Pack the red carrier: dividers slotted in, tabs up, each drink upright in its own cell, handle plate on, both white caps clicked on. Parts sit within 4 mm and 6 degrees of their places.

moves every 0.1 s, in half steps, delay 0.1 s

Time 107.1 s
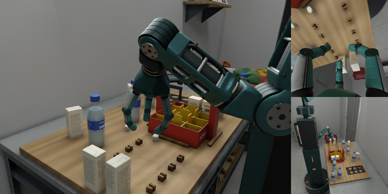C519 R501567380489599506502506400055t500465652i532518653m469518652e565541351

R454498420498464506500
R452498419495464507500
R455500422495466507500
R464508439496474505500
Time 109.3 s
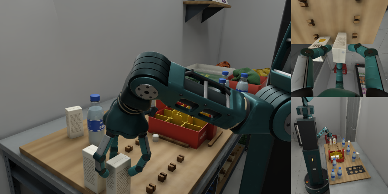C519 R487580357483598498536504407048t500469652i528516653m471517652e567541348

Rt500505500i495497500m503498500
Rt500505500i495497500m503498500
Rt500505500i495497500m503498501
Rt500499500i500500499m503498501
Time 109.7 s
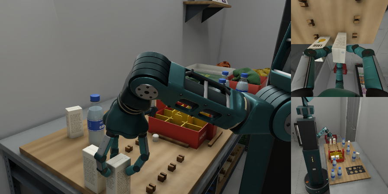C519 R487580357483598498536504407039t500474653i525514653m475514652e567541348

Ri500500499m504498500
Rt500507497i490494496m507496497
Rt500521492i475486488m522487488
Rt500527488i468481481m529483482
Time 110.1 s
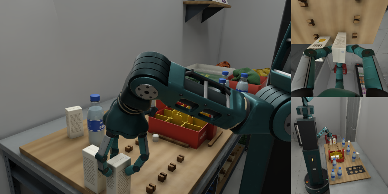C519 R487580357483598498536504407034t500475652i523513652m478513652e567541348

R500496500
R500480500t500524488m525485484
R501460503i469482481m521488487
R506434513500504500500m518490490
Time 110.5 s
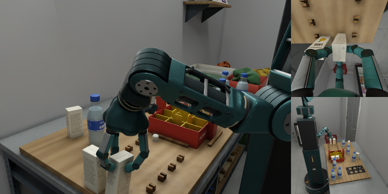C519 R487576357483598498536504407029t500476652i522513652m484509649e566541348

R510412525500510500500t500526486i467481479m519489488
R517404539501516498500t500529484i464478475m523487485
R523412552501520498500t500532482i461477471m526485482
R530440567499528497500t500533480i460476469m528484480
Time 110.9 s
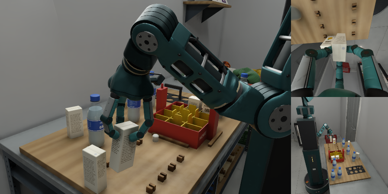C519 R491557365483598500526504403028t500476652i522513652m485509649e559539349

R535470582499534497500i460475469
R539488588501538498500i461475469m527485481
R540494591503538499500i461475468
R542496591504538500500i461475468
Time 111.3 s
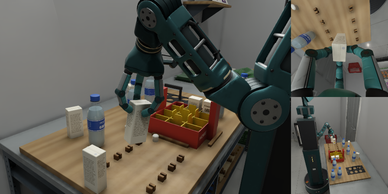C519 R498553383484599504499504400028t500476652i522513652m485509649e557539354

R542496591504538501500i461475468
R539496592504538501500i461474468
R539496592504536500500i461474468m526485482
R541496593503536499500t501533480i461474468
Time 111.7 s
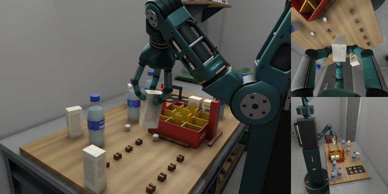C519 R507552404485598510471505404028t500476652i522513652m485509649e557538360

R542494596501538498500t501533480i461474468
R541494598501538498500t501533480i461473468
R541494598499536497500t501533480i461473468m526486483
R543496598497536497500t501533480i461473467m526486483
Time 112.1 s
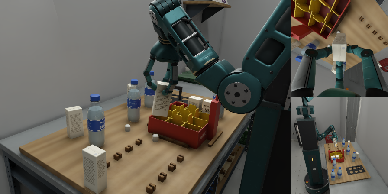C519 R516552425490599512446505416028t500476652i522513652m485509649e554535370

R543494600497538497500t501533479i461473467m526486483
R543494600496536499500t501534480i461473467m525486484
R543494600496534499500t501533480i461473467m525486484
R543494598496532499500t501533480i461473467m525486484
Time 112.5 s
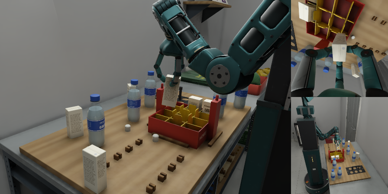C519 R526551447494599511425503433028t500477652i522513652m485509649e552528385

R543494598498530499500t501533480i461472466m525487484
R543496598501526498500t501533480i461472466m525487484
R543498598501524498500t501533480i461472467m524487485
R539516588500522500500t501533480i461472466m524487485
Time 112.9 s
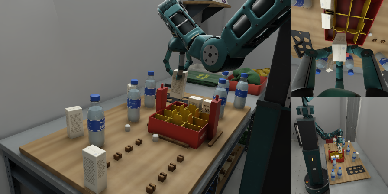C519 R535551469497599510413502450028t500477652i522513652m485509649e552518401

R532536573500518500500t501533479i461472466m524487485
R518546541501510498500t501533480i461472467m524487486
R505544515t501533480i461472466m523488486
R498530499t501533479i462472466m523488486
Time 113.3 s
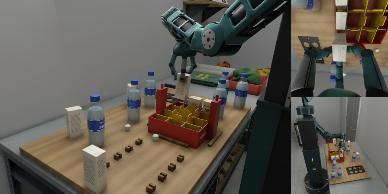C519 R540559479499600509409503458028t500477652i522513652m485509650e553513408

R497512497502500501500t501533479i462472466m523488486
Rt501533479i462472466m523488486
Rt501533480i462472467m523488487
Rt501533480i462472467m522488487
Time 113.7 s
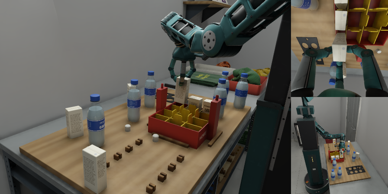C519 R540561479498600510409503458028t500477651i522513652m484509650e553513407

Rt501533480i462472467m522488487
Rt501533480i462472467m522489487
R495502502495500496500t501533479i462471466m522489487
R493506506492500493500t501533480i462471467m522489488
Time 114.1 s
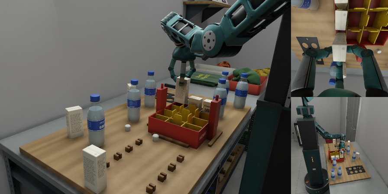C519 R539561479500600508409503458028t500477651i522513652m484509650e552512408

R495508507496500494500t501533480i462471467m521489488
R499512504t501533479i462471466m521489488
R500522500t501533479i462471466m521489488
R501532498t501533479i462471466m521489488
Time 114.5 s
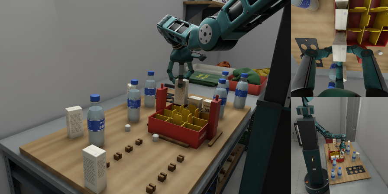C519 R539565480502600507409505458028t500477651i522513652m484509650e551509410

R501548496t501533479i462471466m521490488
R500560496t501533479i462471466m520490489
R499556497t501533479i462471466m520490489
R500544500t501533479i462471466m520490489
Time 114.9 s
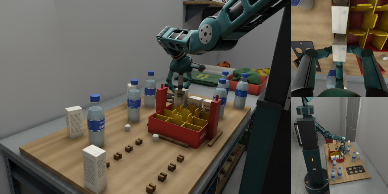C519 R539577479502600506409505458028t500477651i522513652m484509650e551509410

R501524498t501533480i463471466m520490490
R501508498t501533479i463471466m520491490
Rt501533479i463470466m519491490
Rt501533479i463470466m519491490
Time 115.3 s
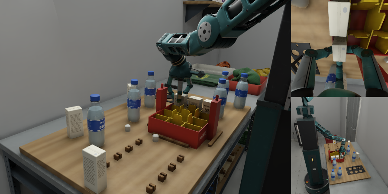C519 R539580479502600507409505458028t500477651i522513652m484509650e550508411

Rt502533479i463470466m519491490
Rt502533479i463470465m519491490
Rt501526486i468479477m514493493
R501502498t500509496i489490494m505498498
Rt500499500i500500501m499500500
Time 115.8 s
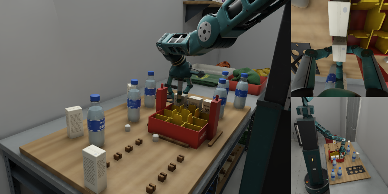C519 R539580480502600507409505458028t500476651i522513652m484509650e550508411

Rt500499500i501500500
Rt500499500i501501500m498501500
Rt500499499i501501499m498501500
Rt500495500i504502500m493504501
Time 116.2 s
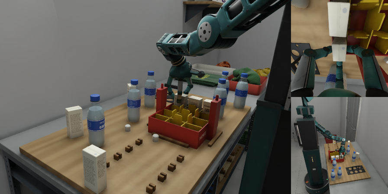C519 R539580479502600507409505458033t500473652i525514652m482510650e550508411

Rt500490500i508505500m489506501
Ri507504500m489506501
Rt500496500i503502500m493504501
R500496500t500500501m496502501
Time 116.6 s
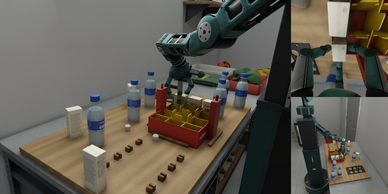C519 R539580479502600507409505458053t500464652i531518652m472516652e550508411

R500476500
R496452499
R484432485501494498500
R468420472500490496500
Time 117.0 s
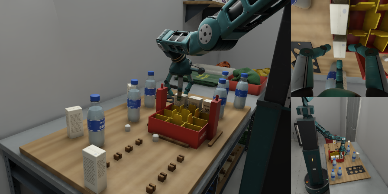C519 R538573479502600507410505457054t500465653i531518652m470517652e550511408

R449424459500486494500
R436434449502482494500
R426452441503480493500
R421466437501478492500
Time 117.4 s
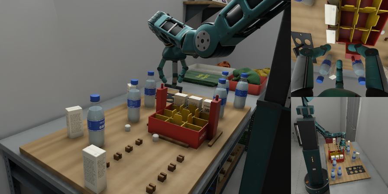C519 R527557470505599509415509447054t500465653i531518652m470517652e544515400

R420480435501476492500
R418488434503476493500
R418492434505476491500
R418494434505476493500
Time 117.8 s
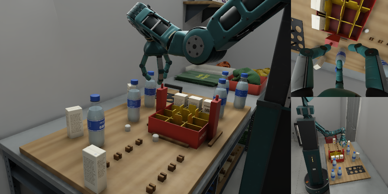C519 R509553456509599513427516434054t500465653i531518652m470517652e536516391

R417494431505476493500
R417494433505474493500
R417494433505474493500
R418492434507476494500
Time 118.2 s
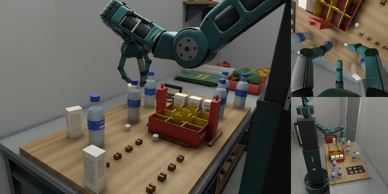C519 R491552441512597519442523422054t500465653i531518652m470517652e527515381

R418492434506476496500
R419494432506476496500
R420492435506478496500
R425494439506480496500
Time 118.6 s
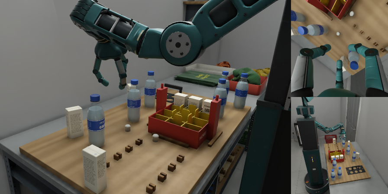C519 R474550427512596526458529414054t500465653i531518652m470517652e519511372

R441504453505484498500
R461512468503488499500
R481510484
R493504495500498500500
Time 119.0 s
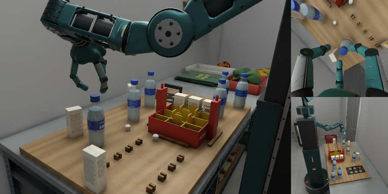C519 R462551417511595530468533411054t500465653i531518652m470517652e514506367

hold
hold
R500522500t500504500i498499500m502499500
R502544501t500505500i496498500m504498500
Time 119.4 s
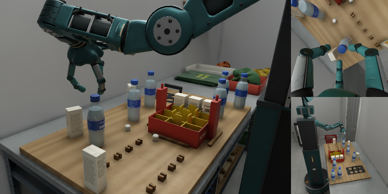C519 R462551417511595531468533411054t500465653i531518652m470517652e513506367

R501548503
R499536502t500503499
R500518500499500502500t500508497i491495497m509495497
Rt500500499i499499500m501500500
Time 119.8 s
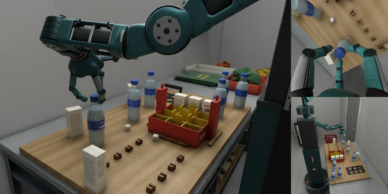C519 R462561418512595530468533411044t500470652i527516652m474515652e513506367

Rt500498501
hold
Rt500501501i499500501m501499501
Rt500505500i497498500m504498500
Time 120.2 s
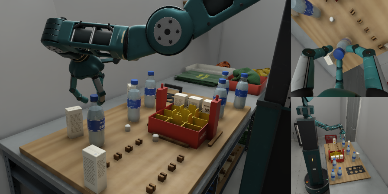C519 R462561417511595530468532411043t500470653i526515652m475515652e514506367

Rt500505500i496498500
R500500500t500505500i496498500m504497500
Rt500505500i496498500m504498500
Rt500505500i496498500m504498500
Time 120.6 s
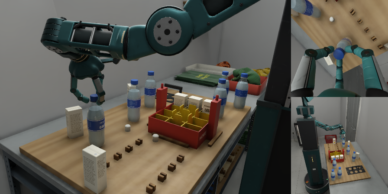C519 R462561418511595530468532411032t500476653i522513652m479512652e514506367

Rt500505500i496498500m504498500
Rt500501500i499500500m501500500
Rt500513494i485491492m516491492
Rt500525486i471483480m530483479
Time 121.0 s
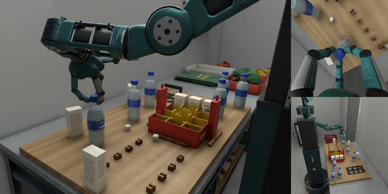C519 R462561418511595530468532411028t500478653i520512653m481511653e514506367

R500498500t500533479i462478469m538478468
R502480501t500531480
R507460503m536479470
R531450510500498500500
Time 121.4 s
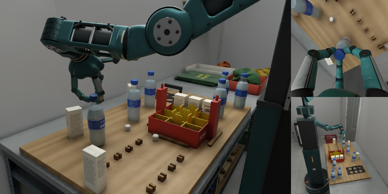C519 R462559418511595530468532411023t500481651i518510651m483510651e514507367

R560446517500496500500
R585454524500494500500
R596460529500494500500
R600464530498496499500
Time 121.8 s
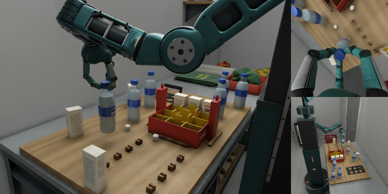C519 R476549422509595530471532410023t500482651i518510651m483510651e527520368

R600466530498496499500
R600468530
R600466530500498500500
R600464530
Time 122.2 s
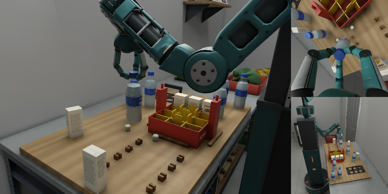C519 R498542429508595529474530408023t500482651i518510651m483510651e540528371

R600466530
R600466530499502497500
R598466530
R597466531498504499500
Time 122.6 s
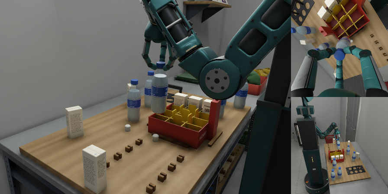C519 R520534435508596528473530408023t500482651i518510651m483510651e548531375

R600468530
R600466530500504500500
R600466530500506500500
R600466530500506500500
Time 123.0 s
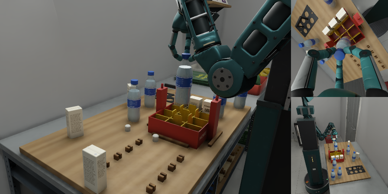C519 R541528442509596527471529409023t500482651i518510651m483510651e556531382

R596474529498506499500
R571512521
R542554514500502500500
R518568503
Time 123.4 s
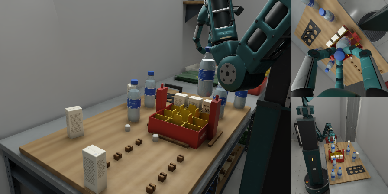C519 R559527448509596526468527409023t500482651i518510651m483510651e564533384

R503556497t500529482i463480470m537480469
R497532497
R498512499
Ri463480470m537480469
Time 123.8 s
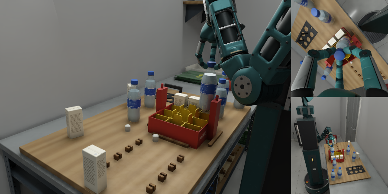C519 R560538448509596526468528410023t500482651i518510651m483510651e568536377

Ri463480470m537480469
Ri463480470m537480469
Ri463480470m537480469
Ri463480470m537480469
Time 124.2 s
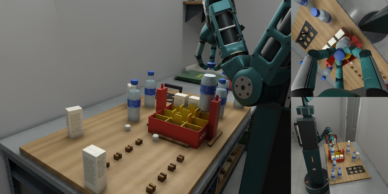C519 R560538448509596526468528410023t500482651i518510651m483510651e568536377

Ri463480470m537480469
R499498502i463480470m537480469
R499502504496500500500i463480470m537480469
R499504502i463480470m537480469
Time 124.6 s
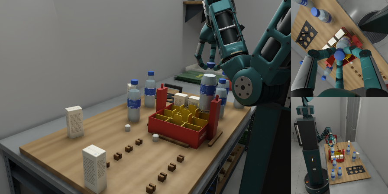C519 R560538448509596525468526409023t500482651i518510651m483510651e568536378

R500506500497500501500i463480470m537480469
R500514500i463480470m537480469
R501528498i463480470m537480469
R501538498i463480470m537480469
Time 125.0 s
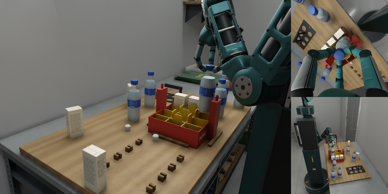C519 R560542449509597523467525409023t500482651i518510651m483510651e569537376

R501540498i462480470m538480469
R500544500i462480470m538481469
R500556500i462480470m538481469
R500558500i462480470m538481469
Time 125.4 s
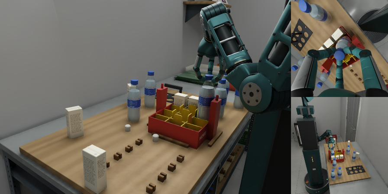C519 R560553449509597523467525409023t500482651i518510651m483510651e571539370

R501550498i462480470m538481469
R501536498i462480470m538481469
R501516498i462480470m538481469
R500502500i462480470m538481469
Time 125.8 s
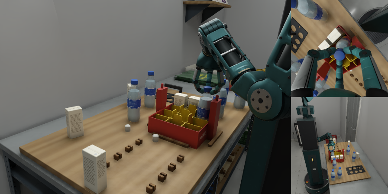C519 R560560448509597524467525409023t500482651i518510651m483510651e573540366

Ri462480470m538481469
Ri462480470m538481469
Ri462480470m538481469
Ri462480470m538481469
R500504500t500517491i477488486m523488486
Rt500502499i497499499m503499499
Rt500499500i501500500m499500500
Rt500499500i501501500m499501500
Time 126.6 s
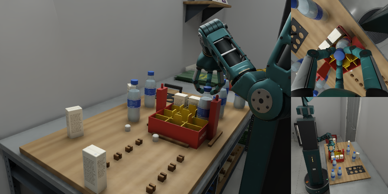C519 R560560449509597524467526409026t500479652i519511652m482511652e573540366

Rt500499500i501501500m499501500
Rt500498500i502501500m498501500
Rt500492500i506504500m494504500
Rt500492500
